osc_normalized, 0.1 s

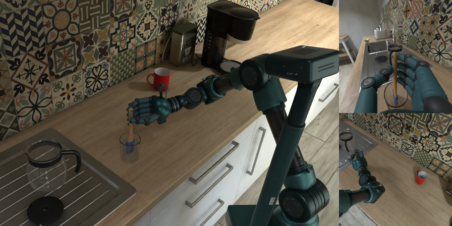R 307 580 191, -37 92 -11, 93 37 -1, 6, tips 0 -14 144, 35 9 146, 12 10 147, -12 10 147, -35 10 147. Camera -798 612 1037, 80 -12 -59, -8 -99 9

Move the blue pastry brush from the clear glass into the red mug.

[0.001, 0.001, 0.127, 0.000, 0.000, 0.000, 1.00, 0.000, 0.000, 0.000, 0.000, 0.000, 0.000, 0.000, 0.000, 0.000, 0.000, 0.000, 0.000, 0.000, 0.000, 0.000]
